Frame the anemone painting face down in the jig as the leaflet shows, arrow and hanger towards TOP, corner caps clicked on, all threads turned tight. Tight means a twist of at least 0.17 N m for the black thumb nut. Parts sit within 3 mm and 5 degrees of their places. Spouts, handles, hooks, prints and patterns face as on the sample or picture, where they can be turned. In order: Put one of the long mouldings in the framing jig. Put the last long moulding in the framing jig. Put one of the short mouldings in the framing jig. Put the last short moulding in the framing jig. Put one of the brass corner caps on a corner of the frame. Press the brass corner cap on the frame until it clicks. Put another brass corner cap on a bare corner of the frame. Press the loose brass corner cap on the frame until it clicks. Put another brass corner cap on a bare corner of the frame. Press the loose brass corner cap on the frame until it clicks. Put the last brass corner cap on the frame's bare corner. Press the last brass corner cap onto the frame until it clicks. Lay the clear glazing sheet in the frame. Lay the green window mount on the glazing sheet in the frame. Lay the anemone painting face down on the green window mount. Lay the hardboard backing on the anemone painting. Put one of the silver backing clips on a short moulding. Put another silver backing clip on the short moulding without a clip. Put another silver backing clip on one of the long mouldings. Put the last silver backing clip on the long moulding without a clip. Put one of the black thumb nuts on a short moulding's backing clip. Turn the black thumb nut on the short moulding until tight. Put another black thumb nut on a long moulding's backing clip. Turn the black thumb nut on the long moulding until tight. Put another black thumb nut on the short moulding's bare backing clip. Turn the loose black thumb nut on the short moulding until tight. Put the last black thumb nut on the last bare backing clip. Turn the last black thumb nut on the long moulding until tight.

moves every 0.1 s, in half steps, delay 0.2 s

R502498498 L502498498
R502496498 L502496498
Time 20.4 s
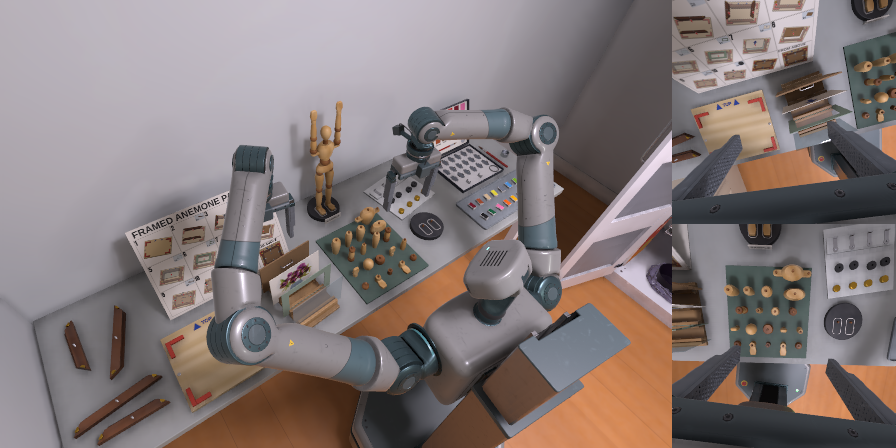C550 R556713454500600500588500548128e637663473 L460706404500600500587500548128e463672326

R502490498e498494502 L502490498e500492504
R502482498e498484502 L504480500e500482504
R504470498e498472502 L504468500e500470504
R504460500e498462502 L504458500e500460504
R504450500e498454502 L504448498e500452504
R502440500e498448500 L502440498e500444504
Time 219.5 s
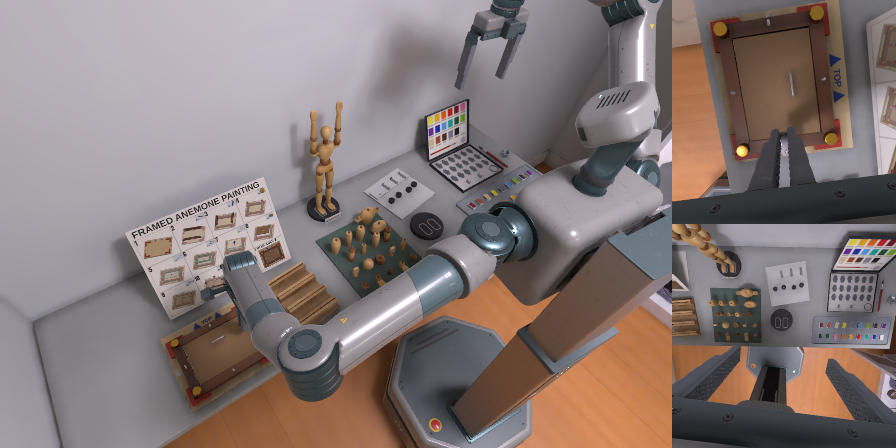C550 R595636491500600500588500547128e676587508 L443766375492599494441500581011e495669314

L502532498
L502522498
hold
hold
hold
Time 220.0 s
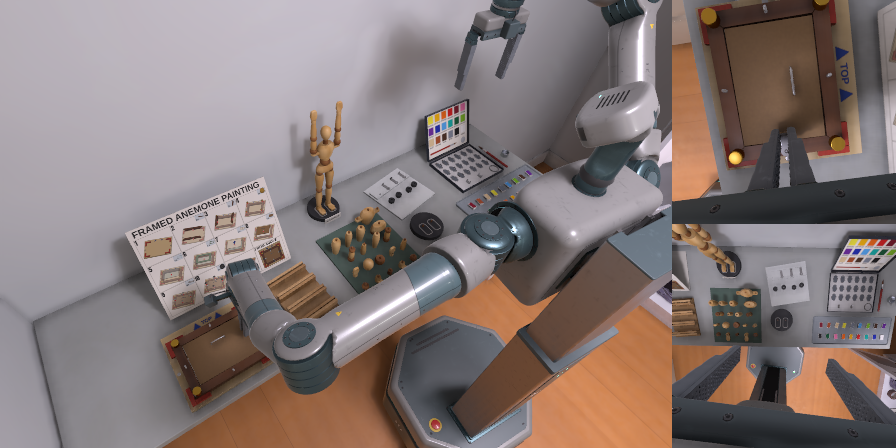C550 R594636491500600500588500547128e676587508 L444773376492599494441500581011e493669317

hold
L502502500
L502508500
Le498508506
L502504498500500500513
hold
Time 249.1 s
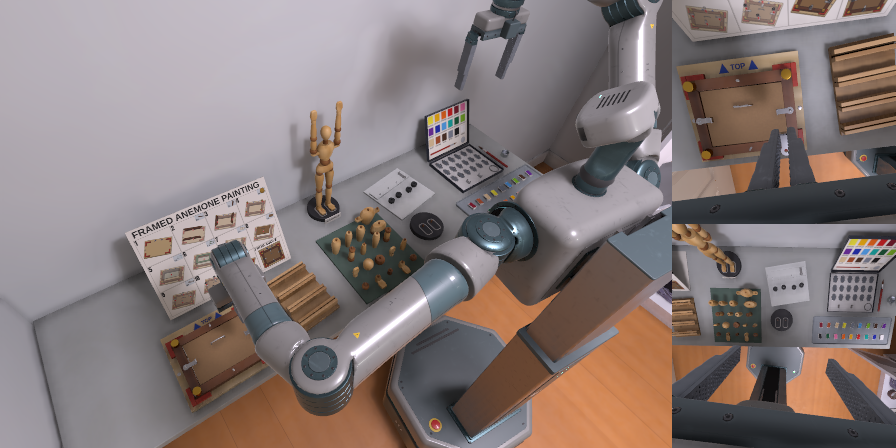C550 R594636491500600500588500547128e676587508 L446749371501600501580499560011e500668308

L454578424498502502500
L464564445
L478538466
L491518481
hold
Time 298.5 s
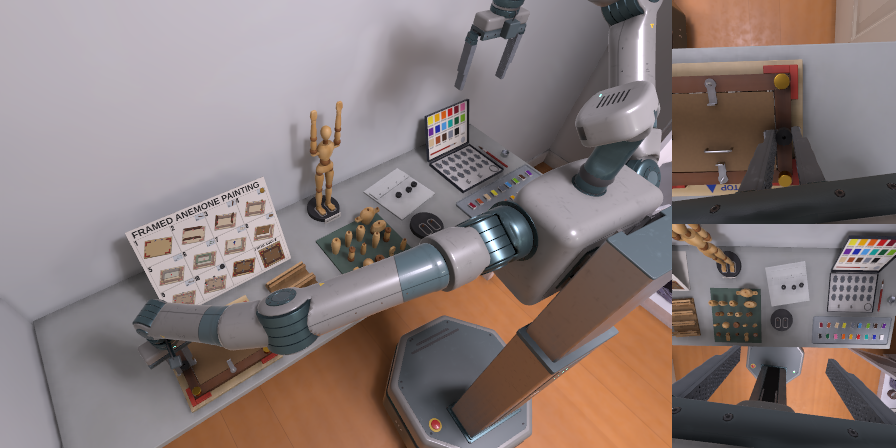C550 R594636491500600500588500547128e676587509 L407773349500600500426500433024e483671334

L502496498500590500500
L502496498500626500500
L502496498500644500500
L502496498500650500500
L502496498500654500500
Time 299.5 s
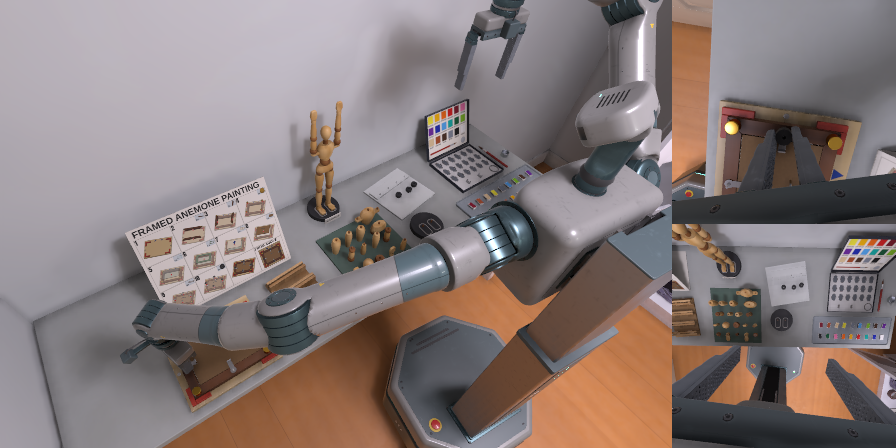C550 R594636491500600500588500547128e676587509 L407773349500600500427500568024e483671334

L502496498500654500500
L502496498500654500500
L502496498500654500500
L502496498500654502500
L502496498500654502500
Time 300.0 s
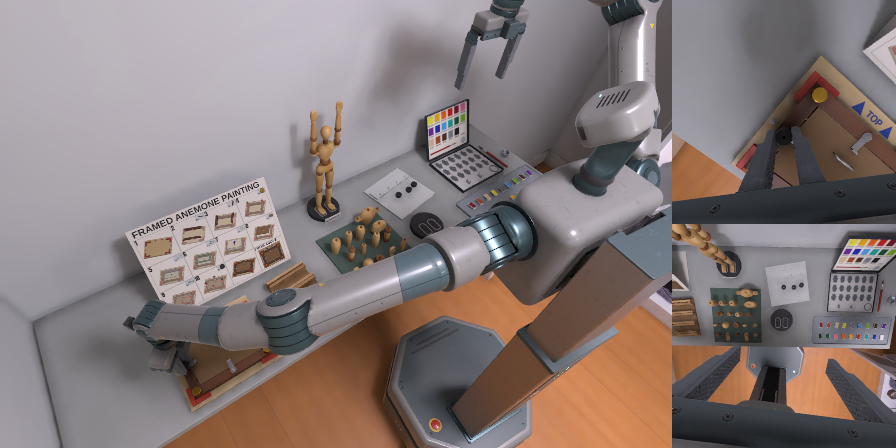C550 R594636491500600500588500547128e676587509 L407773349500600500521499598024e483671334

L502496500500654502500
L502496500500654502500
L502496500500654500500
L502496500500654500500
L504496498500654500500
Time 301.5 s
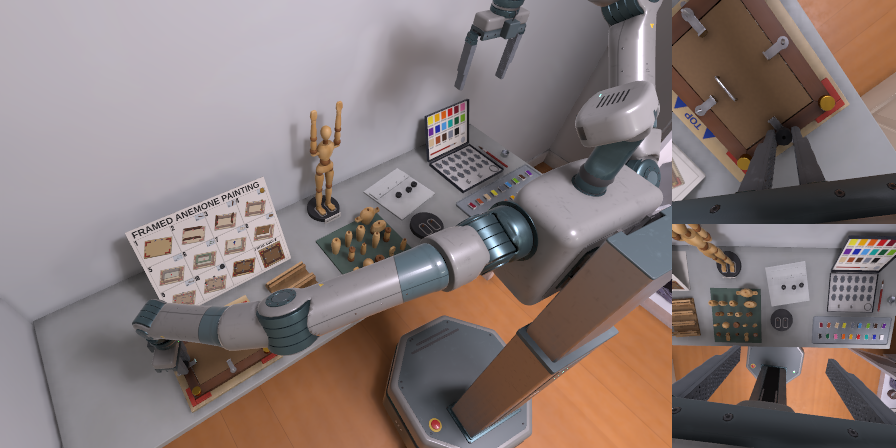C550 R594636491500600500588500547128e676587509 L407773349500600500510500401024e483671334

hold
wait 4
L504496500
L506494500
hold
hold
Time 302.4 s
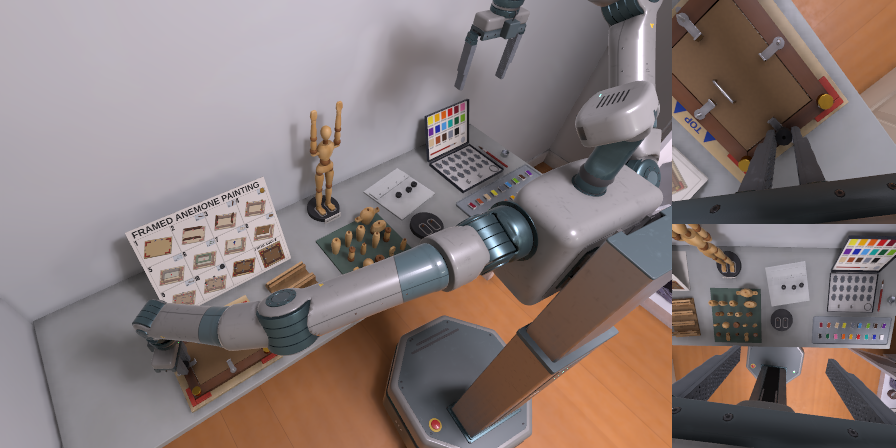C550 R594636491500600500588500547128e676587509 L407773349500600500508500400024e483671334

hold
L504494498500500500510
hold
hold
hold
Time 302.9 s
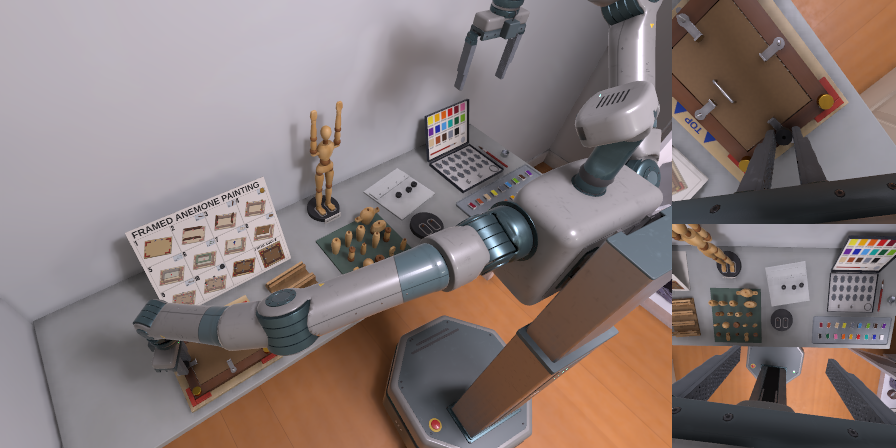C550 R594636491500600500588500547128e676587509 L407773349500600500508500400034e483670333

L504498500500492500500
L504498500500454502500
L504498500500410502500
L504496498500374502500
L502496500500356500500
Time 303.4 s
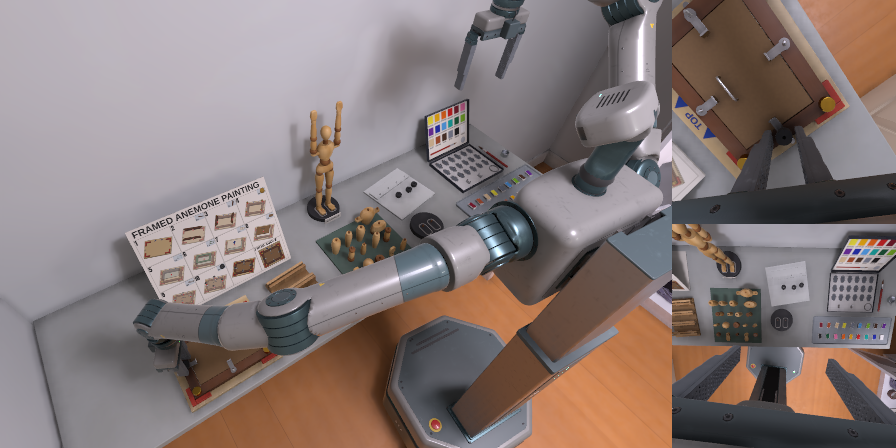C550 R594636491500600500588500547128e676587509 L407773349500600500519500402034e483670333

L502496500500348500500
L502498500500346500500
L504498498500346500500
L504498498500346500500
L504496498500346500500
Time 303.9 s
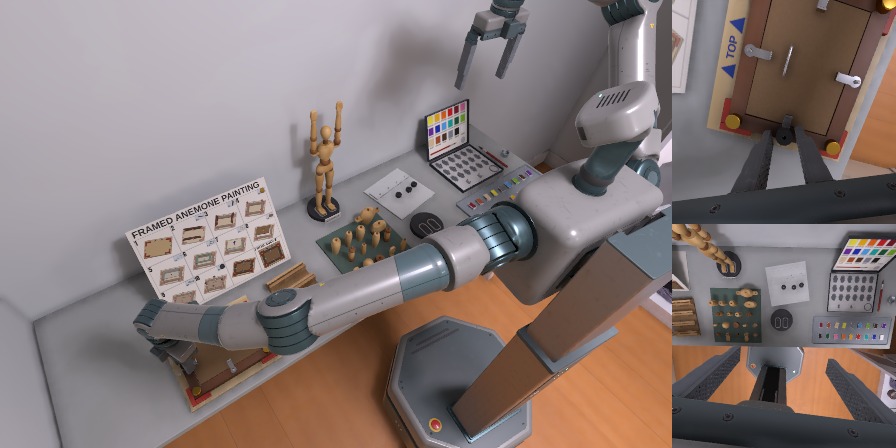C550 R594636491500600500588500547128e676587509 L407773349500600500591500459034e483670333

L502496498500346502500
L504496500500346500500
L502496500500348500500
L504496500500348500500
L504498498500346500500
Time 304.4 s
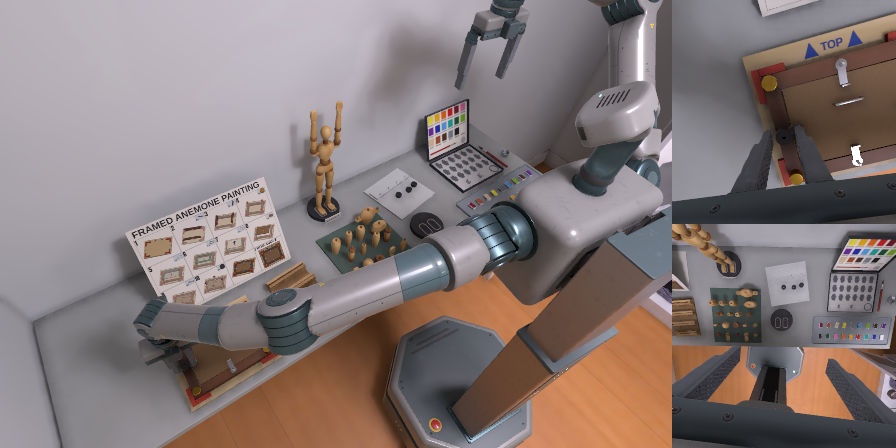C550 R594636491500600500588500547128e676587509 L407773349500600500582500558034e483670333

L504498498500346500500
L504496498500346500500
L502496500500346500500
L502496498500346500500
L502498498500346502500
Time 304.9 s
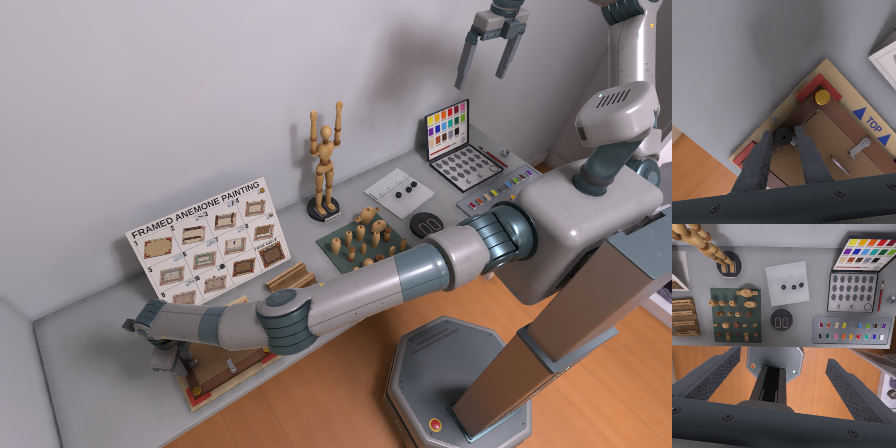C550 R594636491500600500588500547128e676587509 L407773349500600500492500600034e483670333

L504496498500346502500
L504496498500346500500
L504496500500346500500
L504498500500346500500
L502498500500346500500
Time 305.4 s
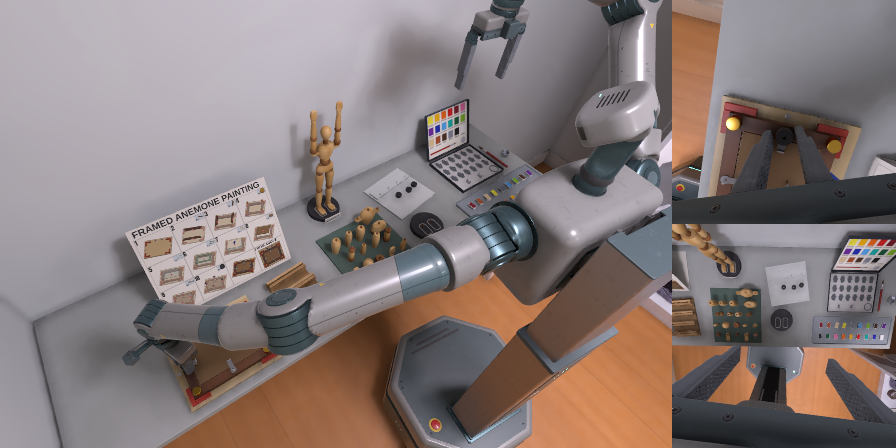C550 R594636491500600500588500547128e676587509 L407773349500600500410500544034e484670333

L502496500500346502500
L502496500500354502500
L504496498500392502500
L504496498
hold
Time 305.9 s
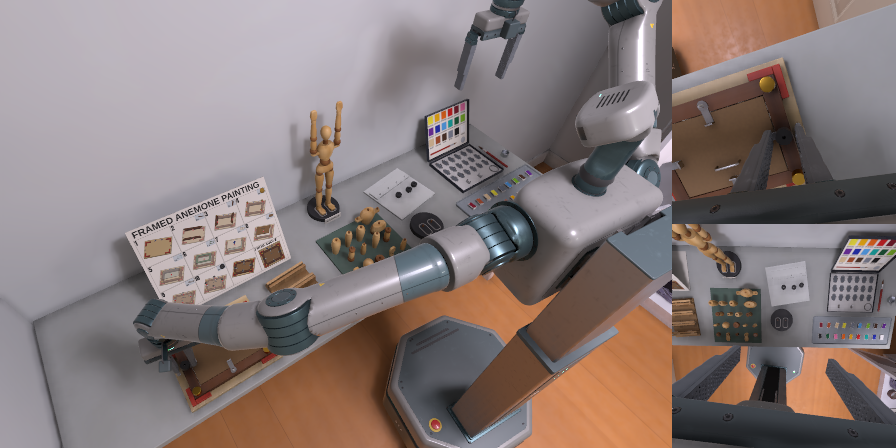C550 R594636491500600500588500547128e676587509 L407773349500600500415500447034e483670333

L502496500500492500466
hold
hold
hold
L504498498500508500500
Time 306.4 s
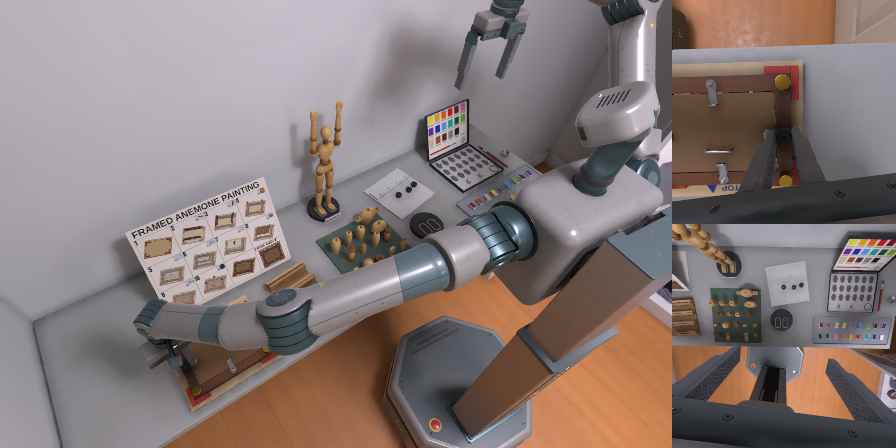C550 R594636491500600500588500547128e676587509 L407773349500600500426500432024e483670333

L504498498500546500500
L504498498500590500500
L504498498500626500500
L504498498500644500500
L504498500500650500500
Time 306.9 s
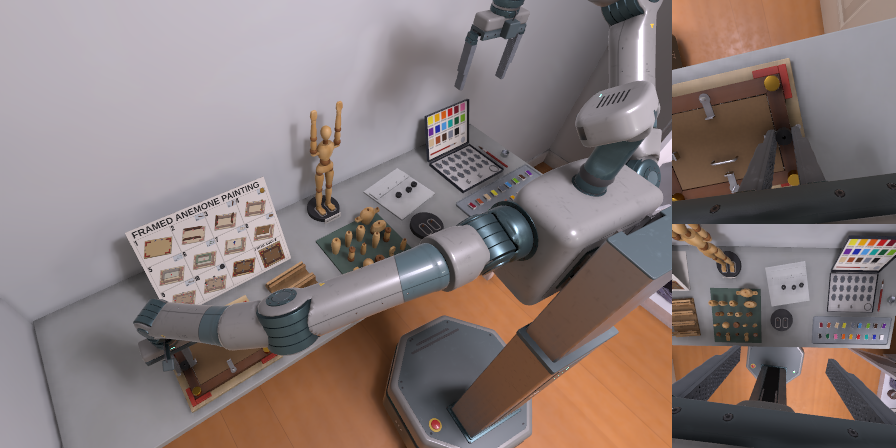C550 R594636491500600500588500547128e676587509 L407773349500600500411500455024e483670333

L504498500500654500500
L504498500500654500500
L504498500500654500500
L504498498500654500500
L504498498500654500500
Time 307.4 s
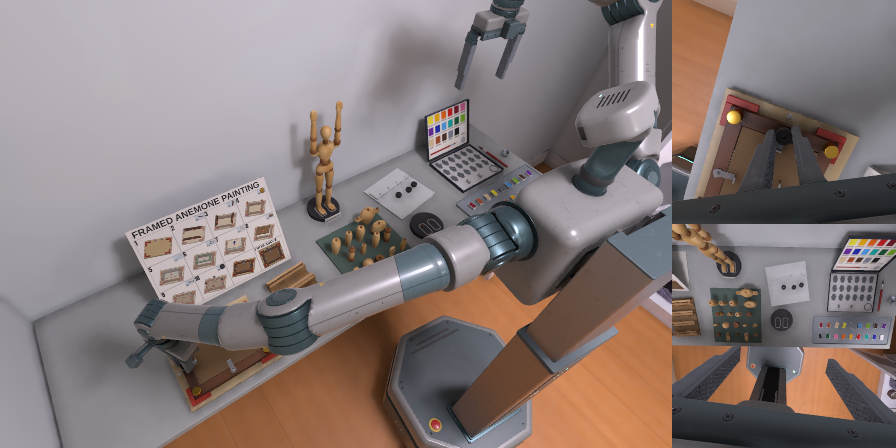C550 R594636491500600500588500547128e676587509 L407773349500600500414500551024e484670333

L504498498500654500500
L504498498498654500500
L504498498498654500500
L504498498500654500500
L504498498500654500500
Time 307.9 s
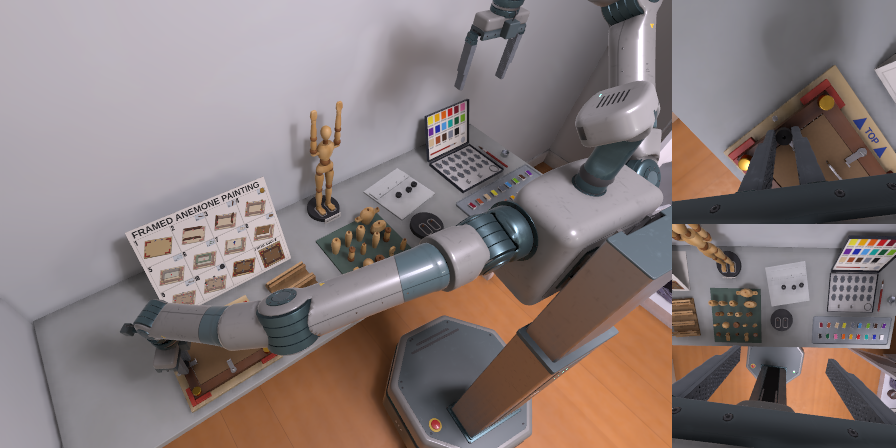C550 R594636491500600500588500547128e676587509 L407773349500600500500500600024e484670333

L504498498500654500500
L504498500498654500500
L504498500500654500500
L504498500500654500500
L504498498500654500500
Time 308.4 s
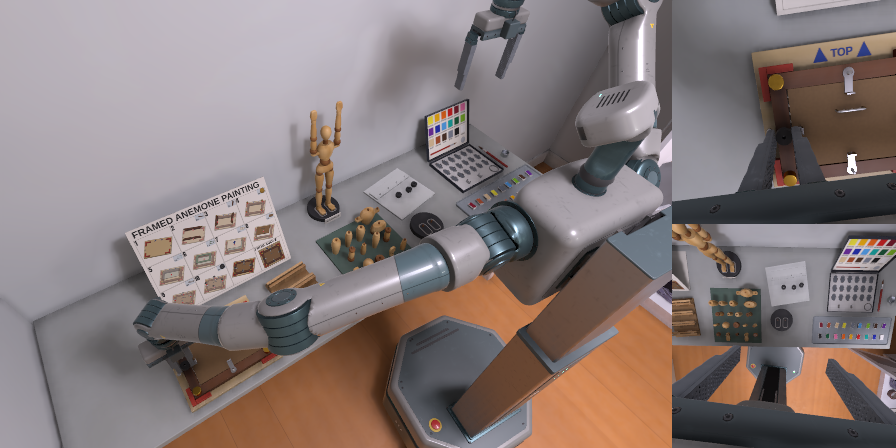C550 R594636491500600500588500547128e676587509 L407773349500600500586500551024e484670333

L504498498500654500500
L504498498500654500500
L502498498500654500500
L502498498500654500500
L502498498500654500500
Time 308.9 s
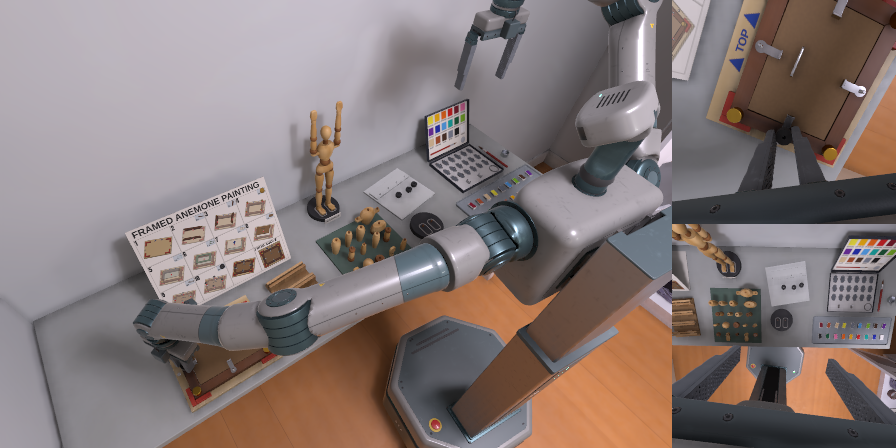C550 R594636491500600500588500547128e676587509 L407773349500600500588500452024e483670333

L504498498500646500500
L504498498500608502500
L504498500500564500500
hold
hold
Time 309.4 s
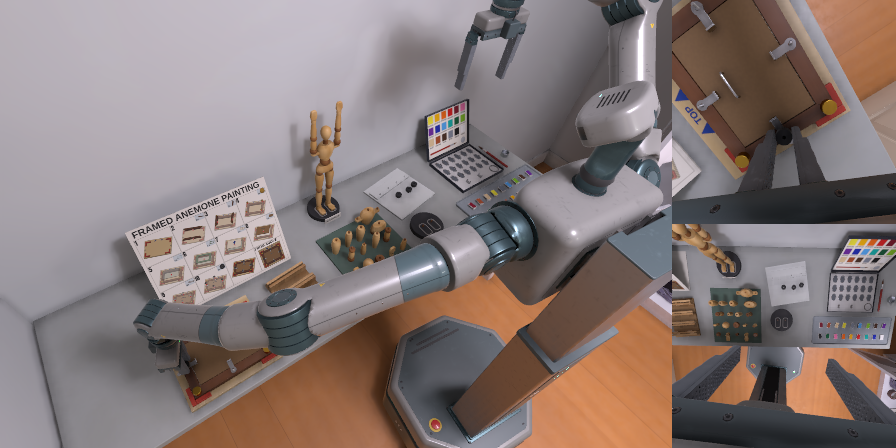C550 R594636491500600500588500547128e676587509 L407773349500600500515500401024e483670333

hold
hold
L502498498502500500510
L502498498502500500509
hold
hold
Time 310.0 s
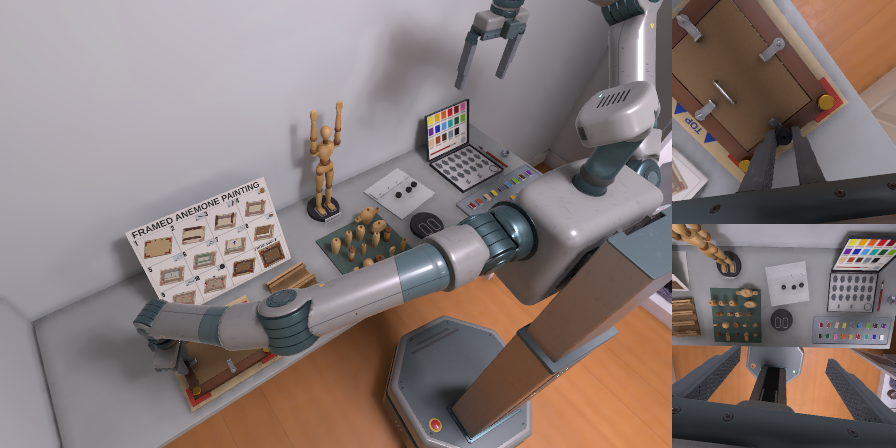C550 R594636491500600500588500547128e676587509 L407773349500600500508500400029e483671333

L504496498500492502500
L504496498500456502500
L504496500500414500500
L504496500500378500500
L504496500500362500500
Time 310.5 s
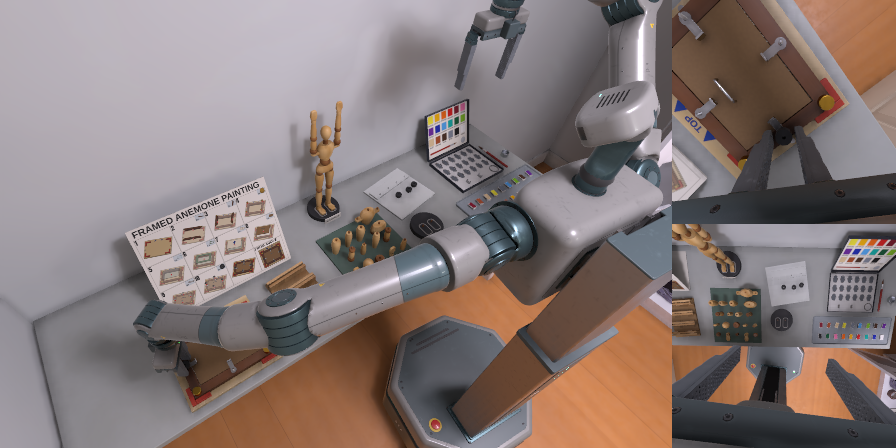C550 R594636491500600500588500547128e676587509 L407773349500600500513500401033e484670333

L504496498500356500500
L504496498500354500500
L504496498500354500500
L502496500500354500500
L502498500500354500500
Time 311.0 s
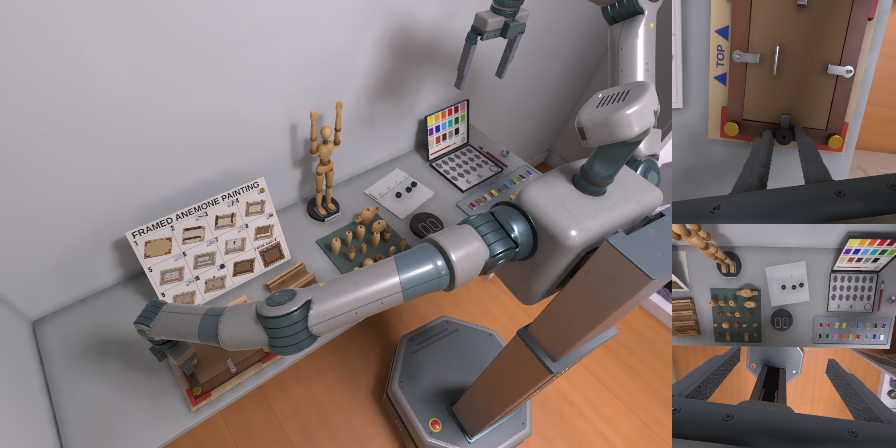C550 R594636491500600500588500547128e676587509 L407773349500600500584500446033e484670333

L504498500500354500500
L504498498500352500500
L504496498500352500500
L504496498500352500500
L504496498500354500500
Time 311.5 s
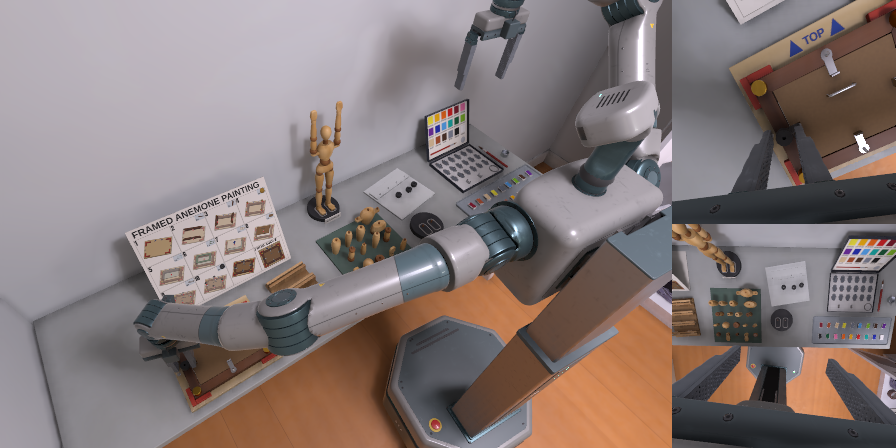C550 R594636491500600500588500547128e676587509 L407773349500600500591500541033e484670333

L504496498500354500500
L504496498500354500500
L502496500500354500500
L502496500500354500500
L504498500500354500500
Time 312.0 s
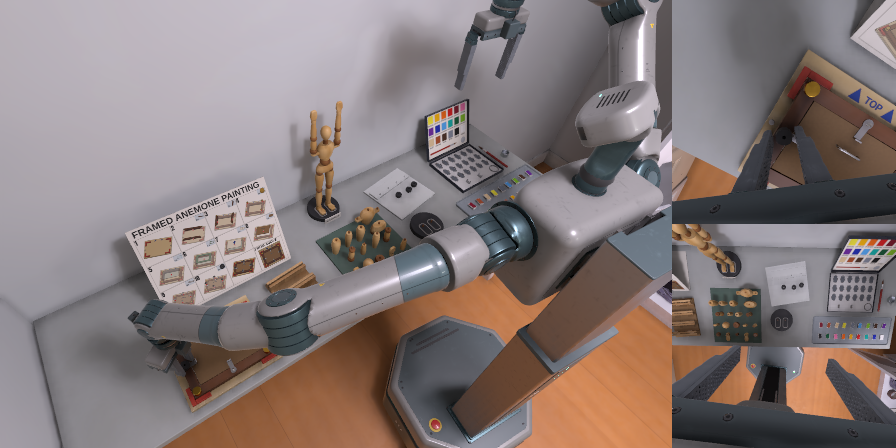C550 R594636491500600500588500547128e676587509 L407773349500600500516500599033e484670333

L504498498500352500500
L504496498500352500500
L504496498500352500500
L504496498500354502500
L504496498500354502500
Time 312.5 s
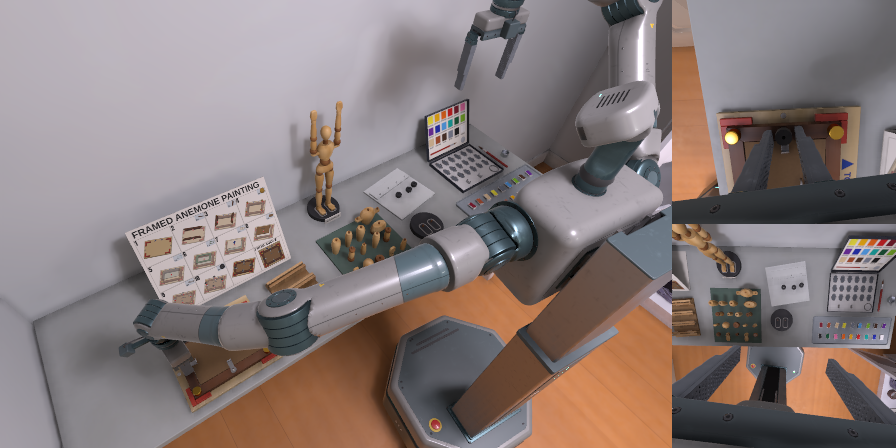C550 R594636491500600500588500547128e676587509 L407773349500600500427500568033e483671333

L502496498500354502500
L502496500500360500500
L502498500500398500500
L504498500500440500500
hold
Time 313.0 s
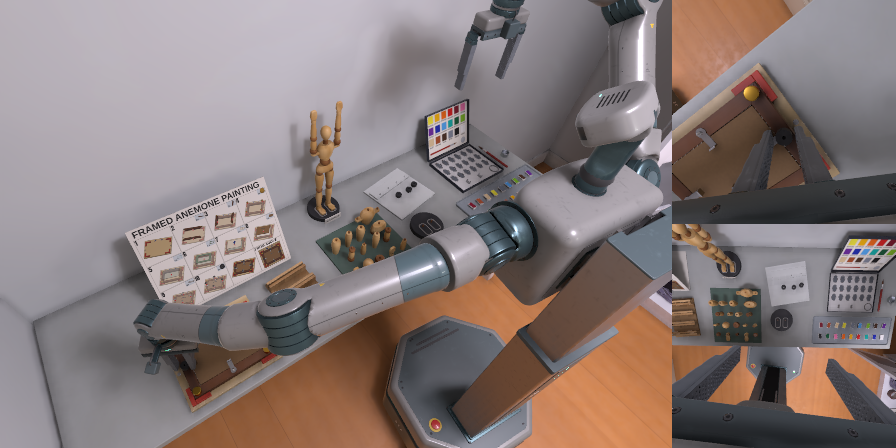C550 R594636491500600500588500547128e676587509 L407773349500600500403500477033e484670333

L504496498500492500467
hold
hold
hold
L504496498500508502500
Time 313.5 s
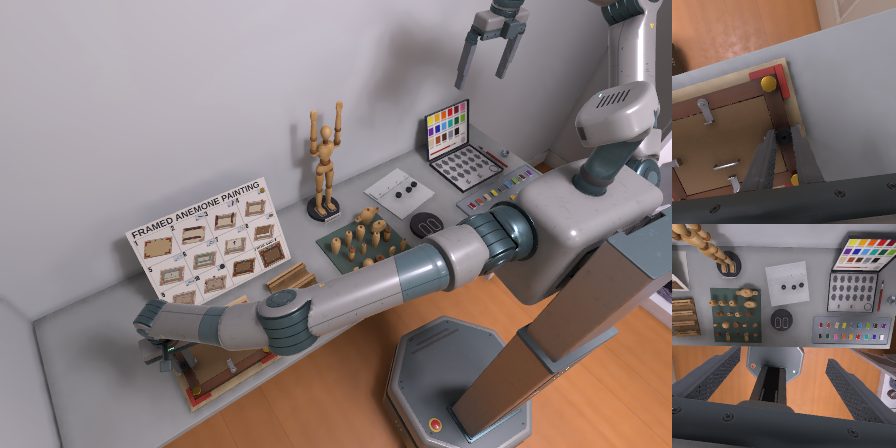C550 R594636491500600500588500547128e676587509 L407773349500600500412500452023e483671333

L504496498500544502500
L504496498500590500500
L504496498500626500500
L504496498500642500500
L504496498500648500500
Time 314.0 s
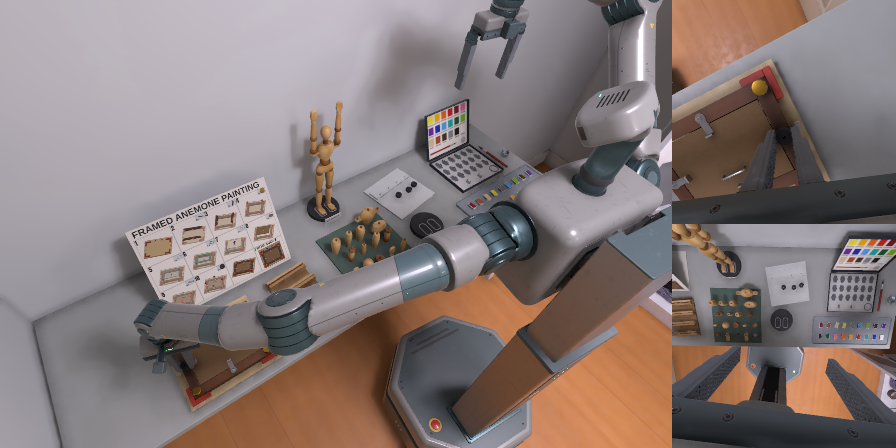C550 R594636491500600500588500547128e676587509 L407773349500600500403500477022e484670333

L502496498500652500500
L502496498500652500500
L504496500500652500500
L504496500500652500500
L504496500500652500500
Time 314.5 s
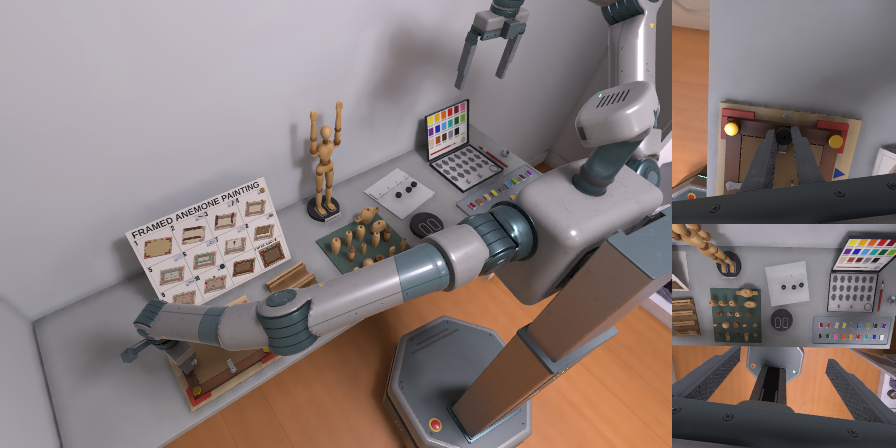C550 R594636491500600500588500547128e676587509 L407773349500600500428500570022e484670333

L504496500500652500500
L504496498500652500500
L504496498500654500500
L504496498500654500500
L504496498500652500500
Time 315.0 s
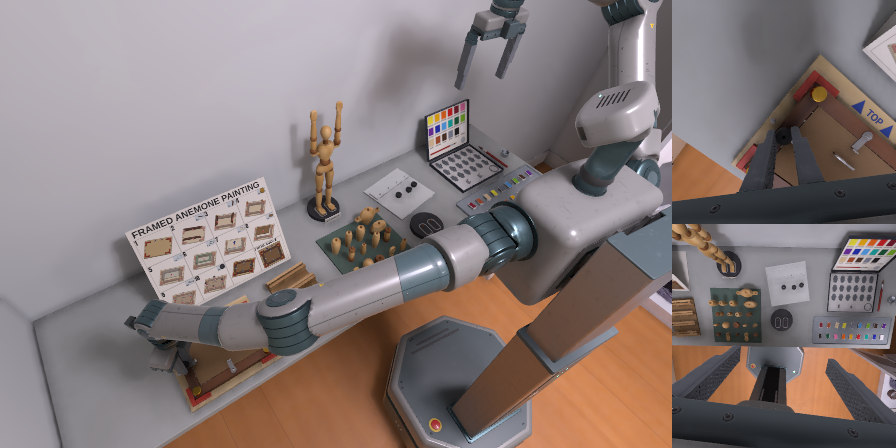C550 R594636491500600500588500547128e676587509 L407773349500600500522500598022e484670333

L504496500500652500500
L504496500500652500500
L504496500500652500500
L504496498500652500500
L504496498500652500500
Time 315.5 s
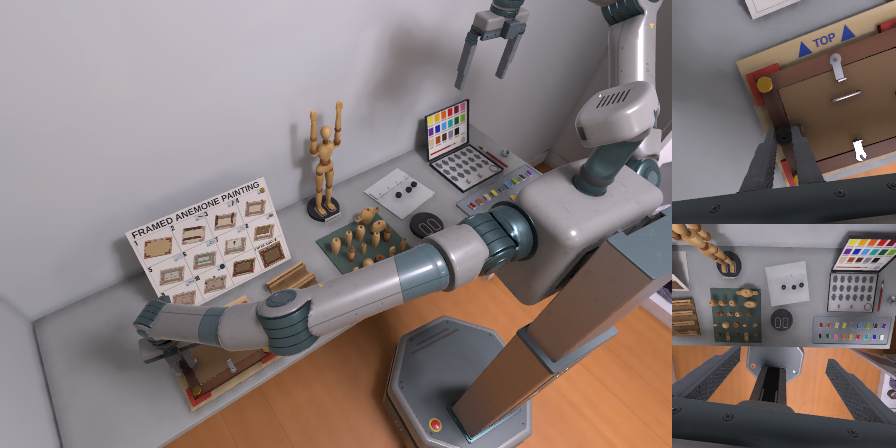C550 R594636491500600500588500547128e676587509 L407773349500600500595500532023e484670333

L504496498500654500500
L504496498500646500500
L504496498500610500500
hold
hold
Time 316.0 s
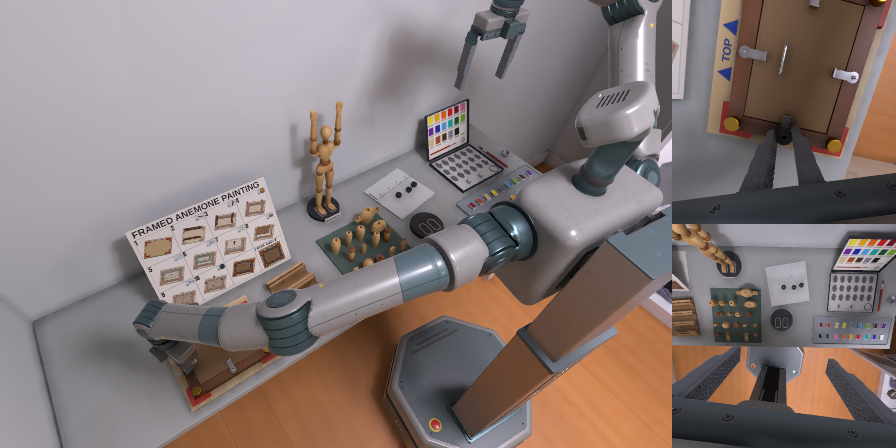C550 R594636491500600500588500547128e676587509 L407773349500600500578500438023e484671333

hold
hold
hold
L504496498500504500511
hold
hold
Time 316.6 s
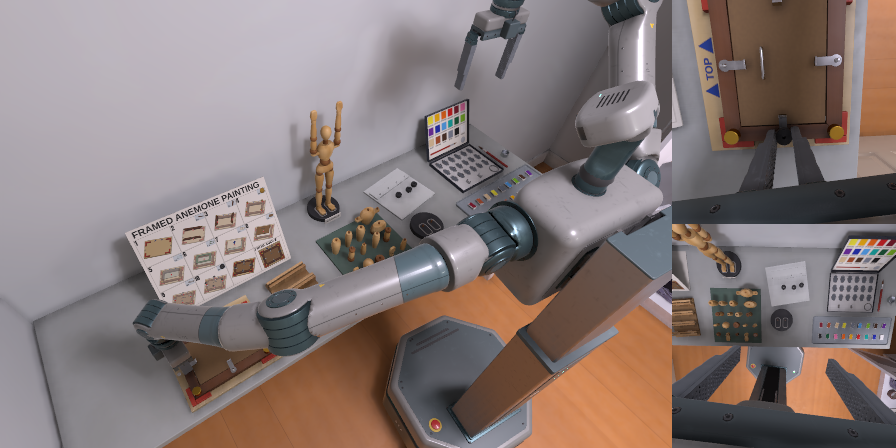C550 R594636491500600500588500547128e676587509 L407773349500600500566500425023e484671333

hold
L504498500
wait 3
L506478500
L508458503
L515434509
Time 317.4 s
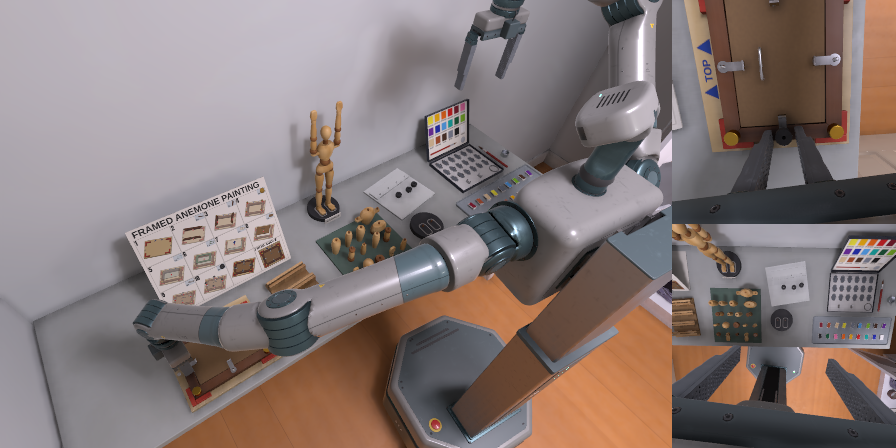C550 R594636491500600500588500547128e676587509 L407774349500600500565500424034e484671333

L523424516e509422487
L525426518e509428489
L523438516e509444491
L517460509e506468494
Le502488498
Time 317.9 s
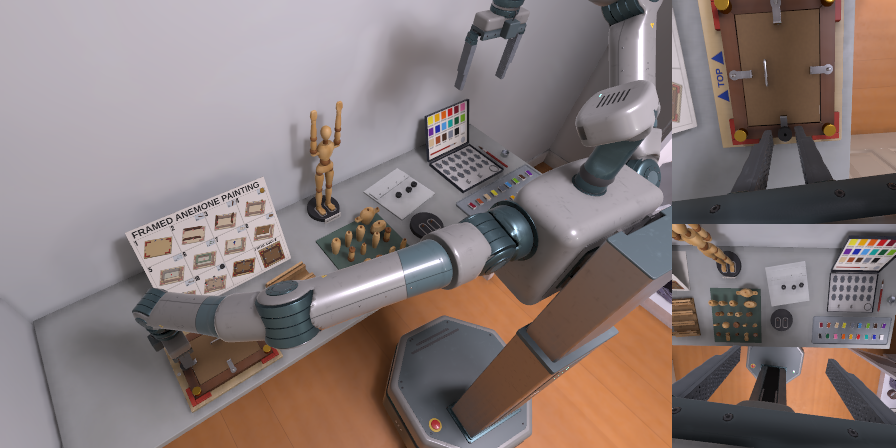C550 R594636491500600500588500547128e676587509 L409763351500600500565500424034e484659332

hold
hold
hold
hold
L504496500
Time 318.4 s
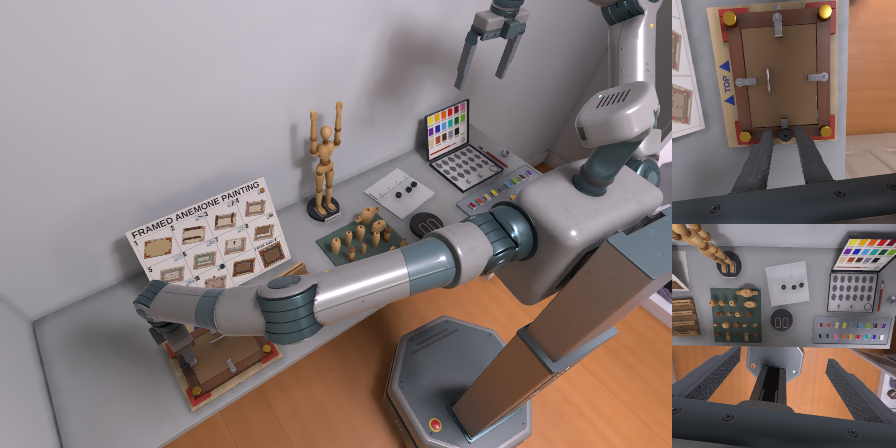C550 R594636491500600500588500547128e676587508 L411759352500600500565500424034e485654331

L508498505
L513500511502498498500
L523504520502498496500
L534506533502498494500e500516494
L543510543503498492500
L554510556503498490500
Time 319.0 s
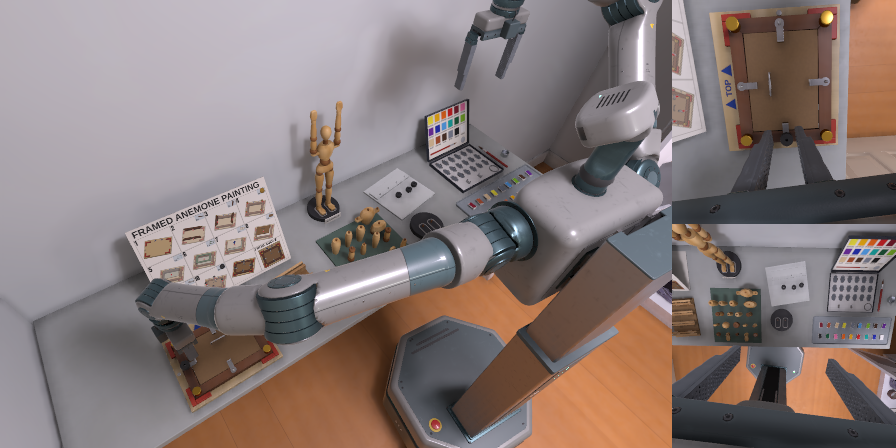C550 R594636491500600500588500547128e676587508 L413759354502600501565499424034e485654331

L561510565503496488500
L571510575503496486500e500526496
L578506584503496484500
L583502591501498484500
L587496595501500486500e496530502
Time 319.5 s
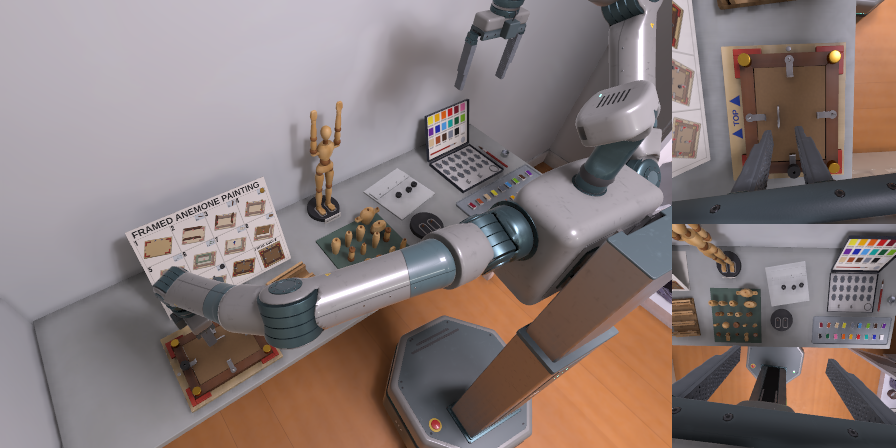C550 R594636491500600500588500547128e676587509 L423762366509600502567496426034e485655330

L591492597499500488500e496530504
L593484599499500490500e496528504
L595478599499502492500e493526508
L591472597e491524511
L589466593498502498500e491522513
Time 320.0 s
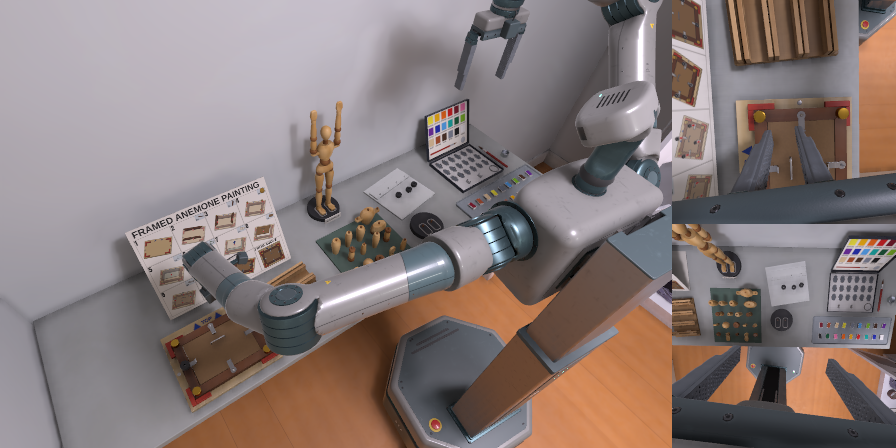C550 R594636491500600500588500547128e676587508 L440761385517598502567490426034e485660329

L588460589496502500500e493522517
L584456585496502504500e491520519
L576452578497504508500e491518519
L571450572499504510500
L565450563499502512500
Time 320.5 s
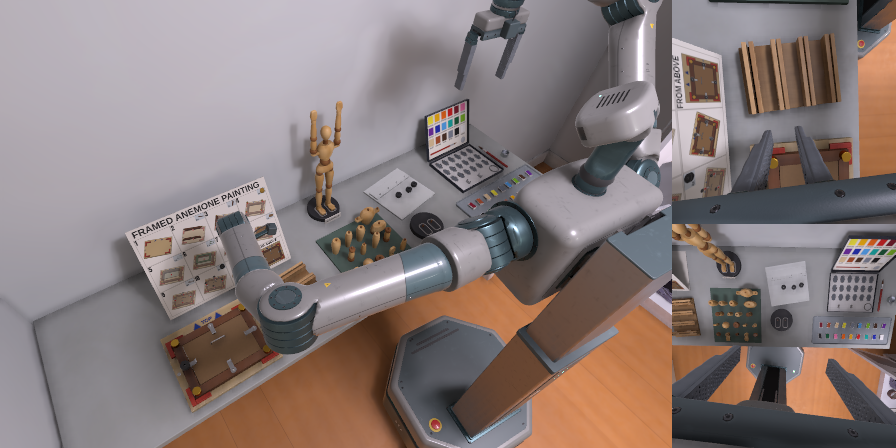C550 R594636491501600500588500547128e676587508 L456754403517598500566488425034e484664331

L558450557499502512500
L552452550499500512500
L545454543501500512500
Re494502502 L539458537501500512500e493502516
L534462531503500512500
